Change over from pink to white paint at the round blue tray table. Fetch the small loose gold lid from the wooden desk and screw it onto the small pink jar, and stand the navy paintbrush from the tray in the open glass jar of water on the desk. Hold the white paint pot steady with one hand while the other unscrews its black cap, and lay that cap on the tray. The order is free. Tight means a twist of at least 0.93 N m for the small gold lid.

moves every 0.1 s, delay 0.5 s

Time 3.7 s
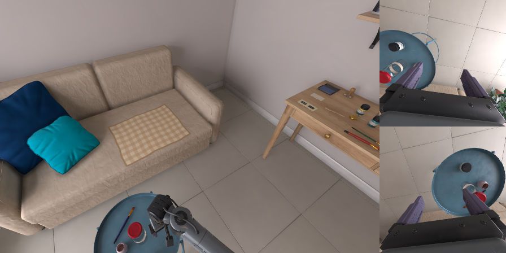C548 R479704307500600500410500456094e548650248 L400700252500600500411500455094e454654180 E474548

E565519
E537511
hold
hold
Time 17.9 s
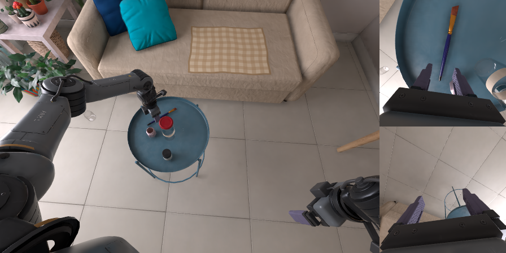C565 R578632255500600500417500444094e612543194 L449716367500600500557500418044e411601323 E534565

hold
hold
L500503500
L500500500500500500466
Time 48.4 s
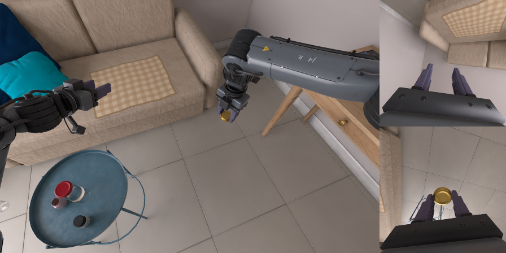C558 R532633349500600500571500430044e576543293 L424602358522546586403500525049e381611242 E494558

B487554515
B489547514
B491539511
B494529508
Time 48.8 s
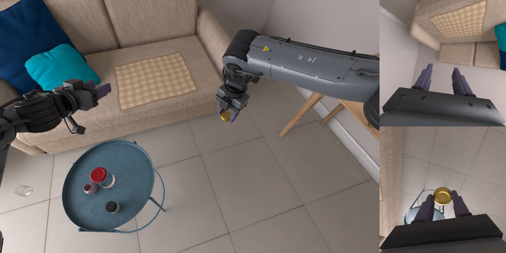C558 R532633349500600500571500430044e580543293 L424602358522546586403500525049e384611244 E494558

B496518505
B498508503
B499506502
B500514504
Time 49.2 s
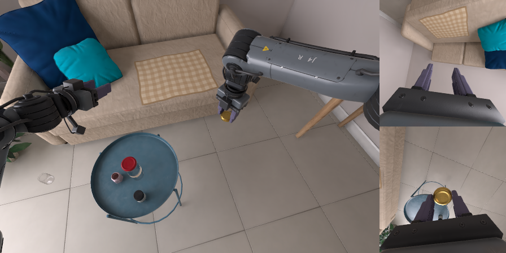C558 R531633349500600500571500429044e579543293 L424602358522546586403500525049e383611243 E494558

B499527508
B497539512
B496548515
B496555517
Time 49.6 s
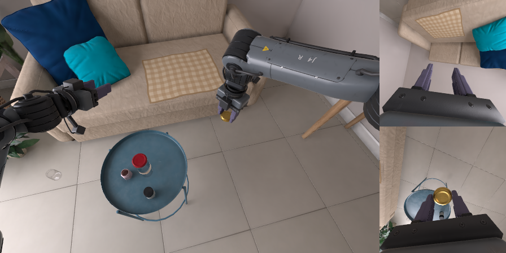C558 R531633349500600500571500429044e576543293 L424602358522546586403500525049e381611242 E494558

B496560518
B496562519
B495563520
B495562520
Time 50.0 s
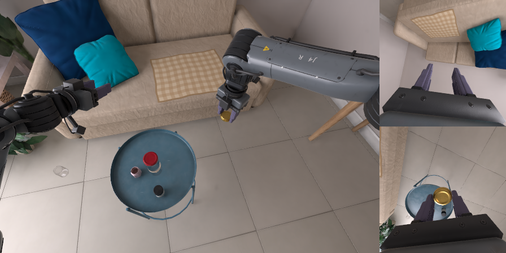C558 R532633349500600500571500430044e579543293 L424602358522546586403500525049e384612243 E494558

B496559518
B496553516
B497545514
B498536512
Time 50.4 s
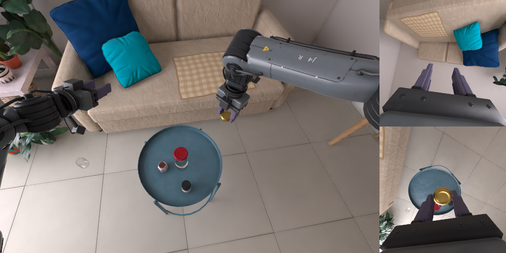C558 R532633349500600500571500430044e580543293 L424602358522546586403500525049e385612243 E494558

B498526508
B499515504
hold
hold
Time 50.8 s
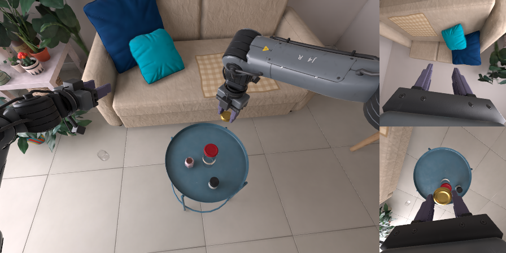C558 R531633349500600500571500429044e579543293 L424602358522546586403500525049e384612243 E494558

hold
hold
hold
hold
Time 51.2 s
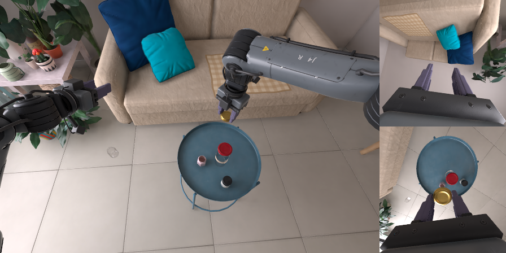C558 R531633349500600500571500429044e576543293 L424602358522546586403500525049e381611242 E494558

hold
hold
hold
hold
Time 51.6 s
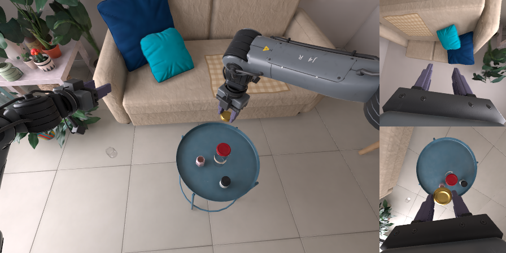C558 R532633349500600500571500429044e576543293 L424602358522546586403500525049e381612242 E494558

R500503500 L500503500
R500509500e500509500 L500509500e500509500
R500516500e500517500 L500516500e500517501
R500522499e500522500 L500522500e500521500
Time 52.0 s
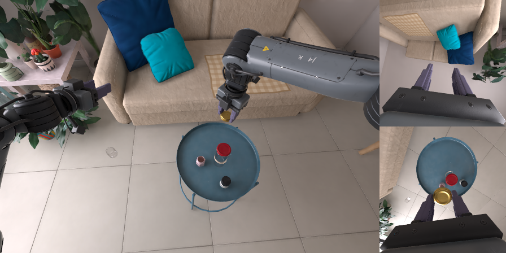C558 R532633349500600500571500429044e576543293 L424602358522546586403500525049e381611242 E494558

R500526500e500523501 L500526500e500523497
R500524500e500522501 L500524500e500522498
R500520500e500520500 L500519500e500520500
R500518500e500519500 L500518500e500519501
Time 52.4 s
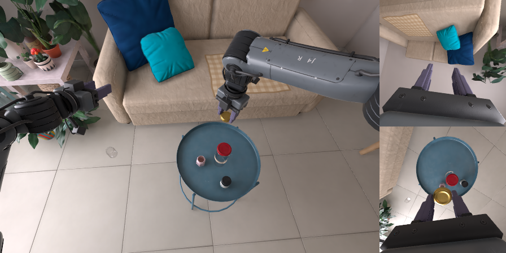C558 R532634349500600500571500429044e576542293 L424603358522546586403500525049e381611241 E494558

R500520500e500520500 L500520500e500520500
R500520500e500520500 L500520500e500520500
R500520500e500520500 L500520500e500520500
R500519500e500519500 L500519500e500520500
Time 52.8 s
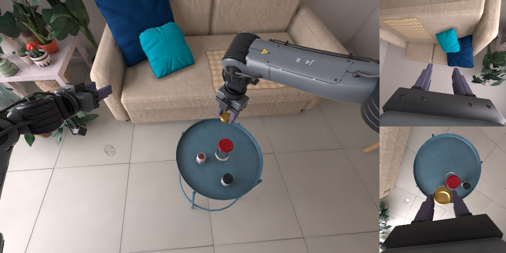C558 R532635349500600500571500430044e576543293 L424604358522546586403500525049e381611241 E494558

R500519500e500519500 L500519500e500519500
R500515500e500517499 L500515500e500517502
R500508500e500511499 L500509500e500512503
R500502500 L500502500
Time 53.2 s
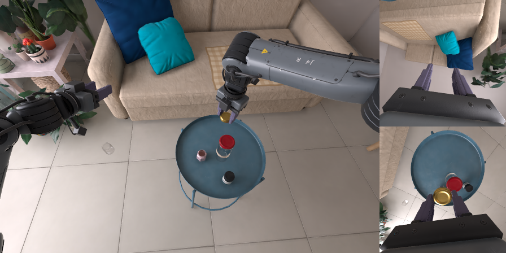C558 R532635349500600500571500429044e576543293 L424604358522546586403500525049e381611241 E494558

hold
hold
hold
hold
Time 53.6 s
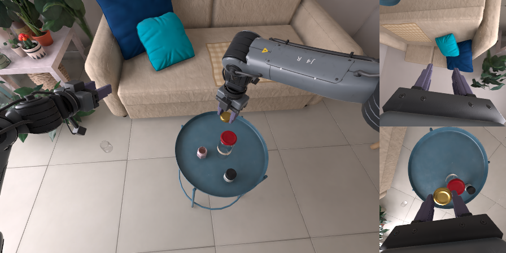C558 R532634349500600500571500429044e576544293 L424603358522546586403500525049e381612241 E494558

R489498498500491500500 L510508501499504500500
R476496495500481500500 L521517501498508500504
R466494493500472499500 L531526501497512500500
R461495492499466499500 L538531500497515501507
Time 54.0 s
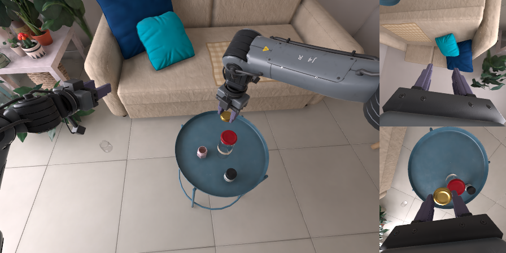C558 R532633349500600500571500429044e576543293 L424602358522546586403500525049e381612242 E494558

R461497491499464500500 L541534498498516501500
R465498491500464500500 L541534496498516500511
R472502491500464500500 L541535494498516499500
R477506492500464501500e481494497 L541535492498516499503
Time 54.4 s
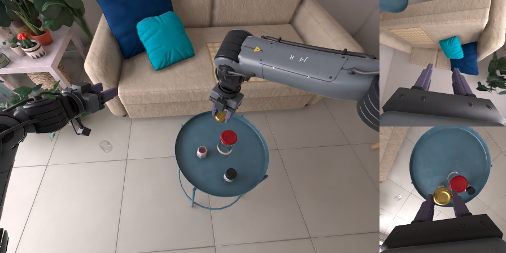C558 R525632347500600500583500445044e572542293 L430607358529548583406501533049e382613242 E494558

R484511492500463501500 L540535489498516500500
R492515492500463500500 L539534487499516500504
R499520493499463500500e500508503 L538534485500516499500
R505525494499464500500e507513505 L537535483501516498500
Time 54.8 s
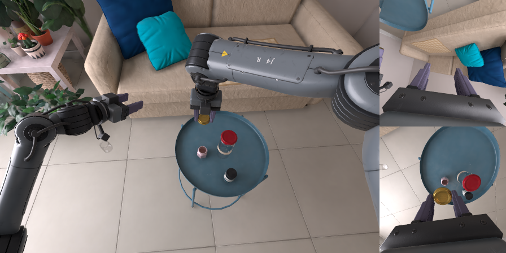C558 R508631343501600500600499498044e559539293 L449622357548551572416501555060e388617245 E494558

R512529495500464501500e514516506 L535535481501516498500
R518532495500463501500e520520507 L534535478501516498500
R524535495500463501500e523524507 L532535476502516498500
R526537495500464500500e524524505 L529535475503516498500
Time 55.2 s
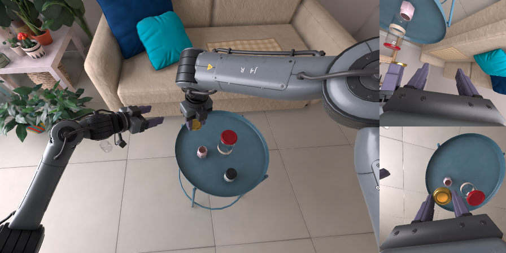C558 R502636340501600500585499553044e553537292 L467638352564552556433503574067e394621247 E494558

R523532495500470500500e520524504 L526534475503516497500
R517523496500478501500e516516502 L521532477503515497500
R509513499500488501500e507508501 L516530484502509498500
L512527493
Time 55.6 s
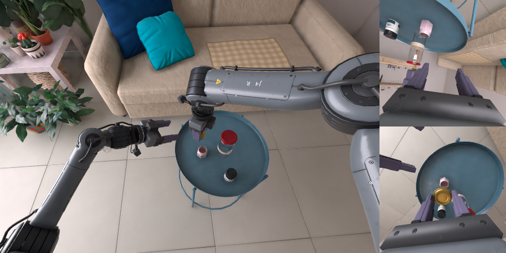C558 R508650338500600500543500590044e558544294 L482654343578549540453503588067e400625247 E494558

L510526498
L508524501
L507519502
L504514502
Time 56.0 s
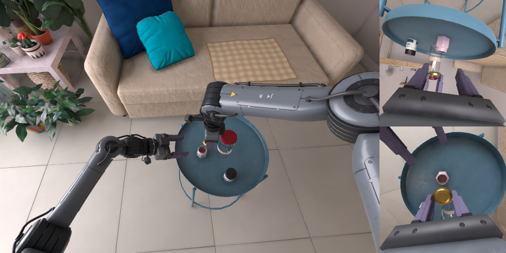C558 R518662336500600500504500600044e567554296 L493669333587544523474500597067e406628248 E494558

L502507501
R500500500
hold
hold
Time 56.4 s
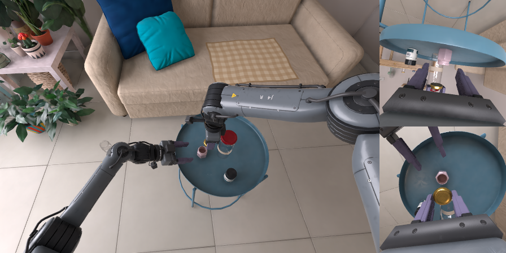C558 R518663336500600500503500600044e568554296 L498680332587544522475500597067e412630249 E494558

hold
hold
L500500501
hold
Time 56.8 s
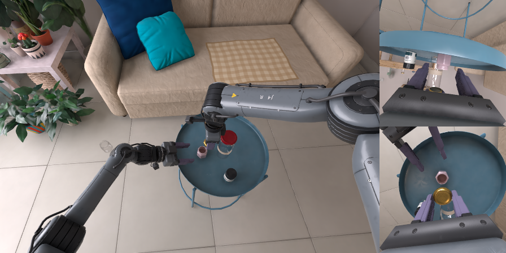C558 R518663336500600500503500600044e568554296 L498683333587544522475500597067e414630250 E494558

L501500501
hold
hold
hold
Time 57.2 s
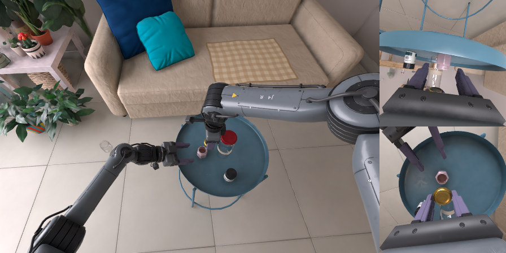C558 R518663336500600500503500600044e568554296 L498683333587544523475500597067e414630250 E494558

L505504501
L510508503500501500500
L516511504
L518513505
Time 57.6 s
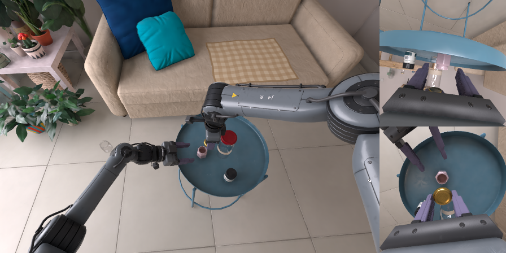C558 R518663336500600500503500600044e568554296 L499683333587544522475500597067e414630250 E494558

L518512505
L515510504
L513509503
L511506503
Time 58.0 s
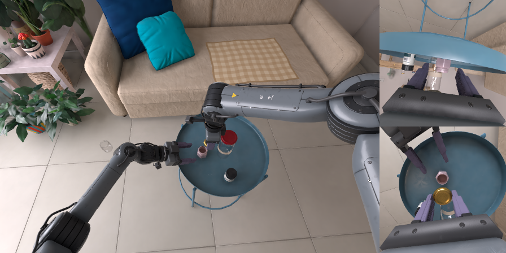C558 R518663336500600500503500600044e568554296 L502685334587544522476500597067e416629252 E494558

L509504502
L506504501
L503502501
hold
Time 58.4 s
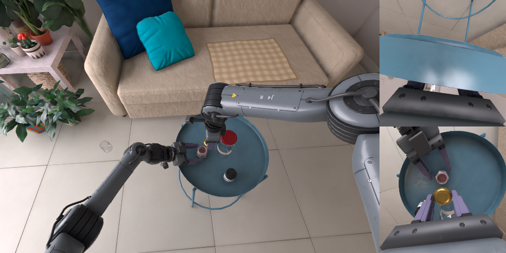C558 R518663336500600500503500600044e568554296 L509690336587544521476500597067e425628256 E494558

hold
L500500500
L500500500500500500460
L500500500500500500460
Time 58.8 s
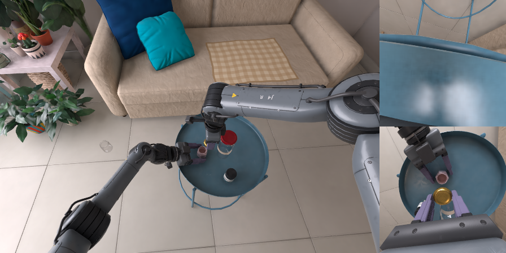C558 R518663336500600500503500600044e568554296 L513692336587544522476500597067e429627258 E494558

L500500500500500500460
hold
L500500500500500500460
L500500500500500500460
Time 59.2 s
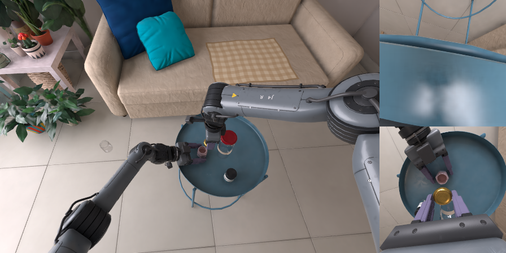C558 R518663336499600500503500600044e568554296 L513692337587544522476500597067e430627258 E494558

L500500500500500500490
L500500500500500500490
L500500500500500500490
hold
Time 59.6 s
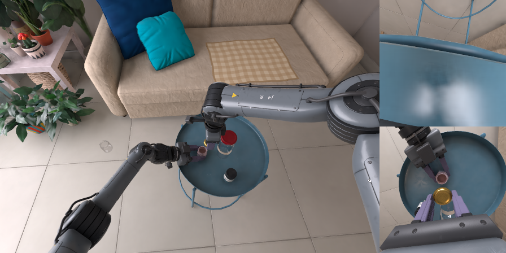C558 R518663336500600500503500600044e568554296 L513692337587544522476500597044e430627258 E494558

hold
hold
hold
hold
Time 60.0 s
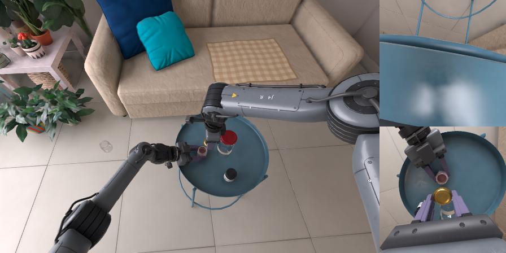C558 R518663336500600500503500600044e568554296 L513692337587544522476500597043e430627259 E494558

hold
R497507500
R493515500500500499500
R489523501
